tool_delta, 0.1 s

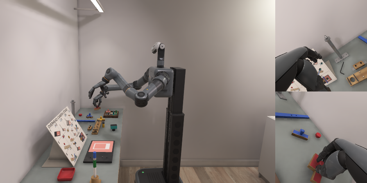R -429 632 2190, 0 100 0, -91 0 -41, 7, tips 17 36 123, 25 59 124, 6 59 124, -14 42 57. L -306 381 1591, 0 100 0, 99 0 13, 96, tips 17 13 122, 29 -106 123, 6 -107 125, -18 -107 121. Base. Camera 716, 1 20 98, 100 -3 0

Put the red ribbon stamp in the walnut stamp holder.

R517489492499501480493t501513495i499493498m500494497r500499500 L500500500 B500500500
